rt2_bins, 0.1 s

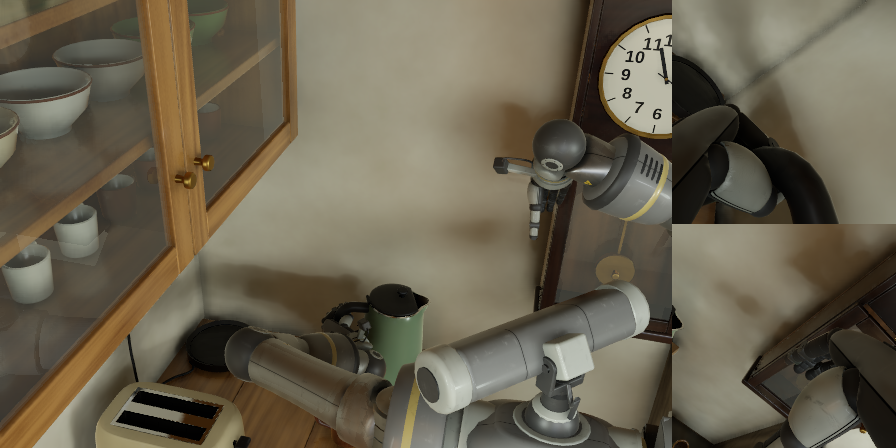R 429 54 589, 0 0 -100, 100 0 0, 81, tips 13 -10 103, 18 89 104, 3 90 105, -11 90 102, -24 88 86. L 621 432 201, 99 2 10, 1 -99 16, 0, tips 7 -37 101, 16 -30 100, 2 -42 106, -11 -36 101, -23 -60 92. Camera -676 90 1177, 84 23 -49, 27 -96 1

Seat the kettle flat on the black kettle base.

0 128 128 128 128 128 128 0 128 128 128 128 128 128 128 128 128 128 128 128 128 128 128 128 128 128 128 128 128 255 128 128 128 128 128 128 128 128 128 128 128 128 128 128 128
